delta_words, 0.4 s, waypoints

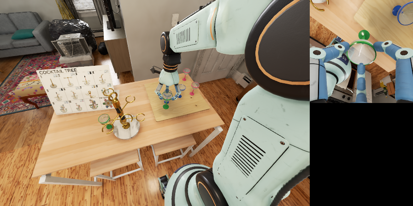R 64 426 384, 0 99 -10, 90 5 43, 52, tips 0 -34 146, 29 17 146, -30 17 146. Base. Head -16 52. Camera 1550, 0 79 62, 100 0 0

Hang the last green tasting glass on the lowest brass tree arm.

R left 145 down 11 near 57 tipnear 1 tipleft 1 close 15t500511497i486492495m514492495 B500500500
